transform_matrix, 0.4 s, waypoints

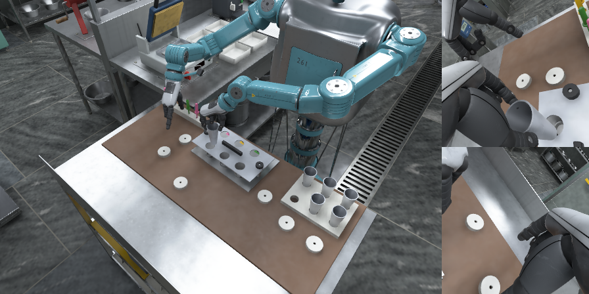R 526 -321 1050, 0 0 -100, 94 33 0, 71, tips 15 -12 123, 15 105 124, 6 43 74. L 467 -189 1030, -1 0 -100, -51 86 1, 25, tips 15 -18 124, 16 -71 125, 6 -45 63. Base. Camera 1056 378 1798, -51 -45 -73, -65 76 -2
right matrix: -0.333 0.943 -0.001 0.526 0.943 0.333 -0.003 -0.321 -0.002 -0.002 -1.000 1.050; gripper: 0.071; thumb: 0.015 -0.012 0.123; index: 0.015 0.105 0.124; middle: 0.006 0.043 0.074
left matrix: -0.863 -0.505 -0.014 0.467 -0.506 0.863 0.001 -0.189 0.012 0.008 -1.000 1.030; gripper: 0.025; thumb: 0.015 -0.018 0.124; index: 0.016 -0.071 0.125; middle: 0.006 -0.045 0.063
base: 0.000 0.000 0.000

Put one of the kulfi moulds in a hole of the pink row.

right matrix: -0.328 0.945 -0.006 0.526 0.945 0.328 -0.001 -0.321 0.001 -0.006 -1.000 1.049; gripper: 0.072; thumb: 0.015 -0.011 0.123; index: 0.015 0.106 0.124
left matrix: -0.866 -0.500 -0.003 0.468 -0.500 0.866 0.001 -0.206 0.002 0.002 -1.000 1.020; gripper: 0.010; thumb: 0.016 -0.031 0.122; index: 0.017 -0.059 0.122
base: 0.000 0.000 -0.001
